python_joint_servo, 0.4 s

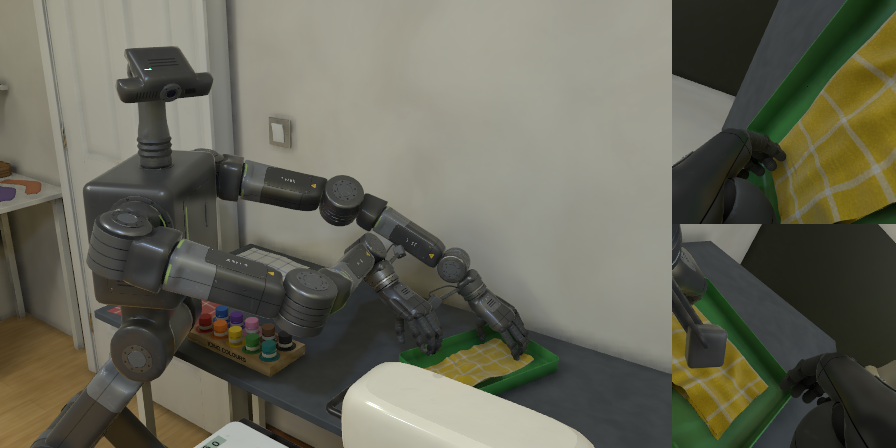R joints 72 -3 -89 74 28 -101 106, 529 51 97, 13 -7 -99, 84 -52 15, 70, tips 15 5 125, 21 89 126, 4 90 125, -12 90 121, -27 88 109. L joints 81 11 -127 30 -54 21 140, 721 190 21, 24 25 -94, -74 67 -1, 84, tips 15 3 124, 21 -97 125, 4 -94 125, -13 -95 122, -27 -94 108. Torso joints 326. Base. Camera 512 -1208 831, -12 93 -35, 99 13 0
right.servo_j([1.257, -0.056, -1.556, 1.296, 0.480, -1.764, 1.856])
right.gripper.move(0.070)
right.move_thumb(0.015, 0.005, 0.125)
right.move_index(0.021, 0.089, 0.126)
right.move_middle(0.004, 0.090, 0.125)
right.move_ring(-0.012, 0.090, 0.121)
right.move_little(-0.027, 0.088, 0.109)
left.servo_j([1.415, 0.196, -2.208, 0.517, -0.943, 0.366, 2.452])
left.gripper.move(0.084)
left.move_thumb(0.015, 0.003, 0.124)
left.move_index(0.021, -0.097, 0.125)
left.move_middle(0.004, -0.094, 0.125)
left.move_ring(-0.013, -0.095, 0.122)
left.move_little(-0.027, -0.094, 0.108)
torso.move(0.326)
base.move(0.000, 0.000, 0.000)

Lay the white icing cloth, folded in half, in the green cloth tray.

right.servo_j([1.256, -0.056, -1.556, 1.296, 0.480, -1.765, 1.856])
right.move_thumb(0.015, 0.004, 0.125)
right.move_little(-0.027, 0.092, 0.108)
left.servo_j([1.503, 0.288, -2.178, 0.666, -0.919, 0.368, 2.468])
left.gripper.move(0.083)
left.move_thumb(0.015, 0.002, 0.124)
left.move_index(0.021, -0.096, 0.125)
left.move_middle(0.004, -0.095, 0.125)
left.move_ring(-0.013, -0.096, 0.122)
left.move_little(-0.028, -0.097, 0.106)
